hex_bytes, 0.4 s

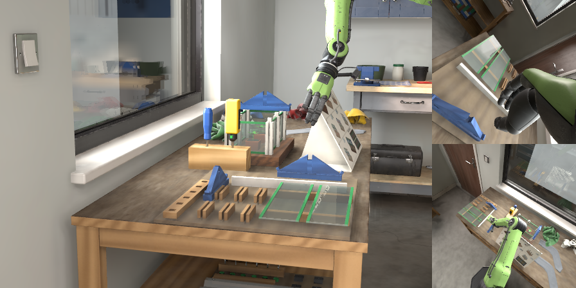R 282 263 1725, -33 94 9, -26 0 -96, 22, tips 15 29 124, 24 65 125, 6 66 126, -10 40 66. Base. Camera 451, 0 19 98, 100 0 0

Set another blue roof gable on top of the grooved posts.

8B380B9EF800800800C53800800800800800800800800800800800800800800800
